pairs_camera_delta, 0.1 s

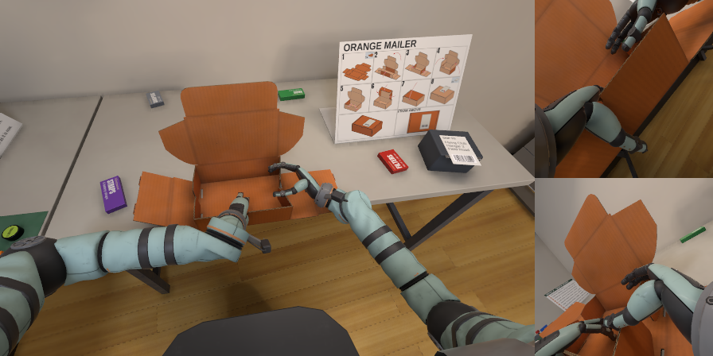R 19 7 624, -99 13 -5, -14 -85 50, 61, tips 11 3 104, 18 76 105, 3 77 105. L -63 105 644, 0 44 90, -4 90 -44, 69, tips 13 2 105, 18 -79 105, 3 -81 105. Base. Head -8 49. Camera 586, 1 -60 -80

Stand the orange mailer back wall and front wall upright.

R: position x=-1 y=+5 z=+4 rotation rx=-0.5 ry=-0.4 rz=+0.1 grip=+3 thumb thumb_x=-7 thumb_y=-3 thumb_z=-1 middle middle_x=-2 middle_y=-1 middle_z=+0 | L: position x=+0 y=+4 z=+2 rotation rx=-1.3 ry=+0.0 rz=-0.1 grip=-3 thumb thumb_x=+0 thumb_y=-1 thumb_z=+0 index index_x=+0 index_y=-1 index_z=+0 middle middle_x=+0 middle_y=+7 middle_z=+1 | base forward=+0 left=+0 turn_left=+0.0
